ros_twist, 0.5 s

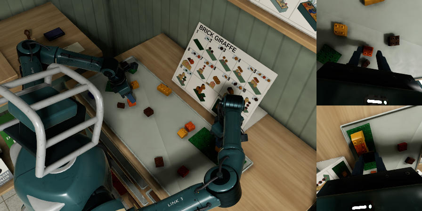R 563 -92 127, -1 1 -100, -100 -8 1, 31. L 427 339 58, 33 -8 -94, -22 -97 0, 43. Base. Camera -1 -532 1140, 35 54 -77, 83 -55 -1

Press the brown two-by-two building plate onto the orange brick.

right_twist: {linear: {x: 0.038, y: -0.024, z: -0.042}, angular: {x: 0.00, y: 0.00, z: 0.07}}
right_gripper: {position: 0.000}
left_twist: {linear: {x: 0.000, y: 0.000, z: 0.000}, angular: {x: 0.00, y: 0.00, z: 0.00}}
left_gripper: {position: 0.043}
cmd_vel: {linear: {x: 0.000, y: 0.000}, angular: {z: 0.000}}
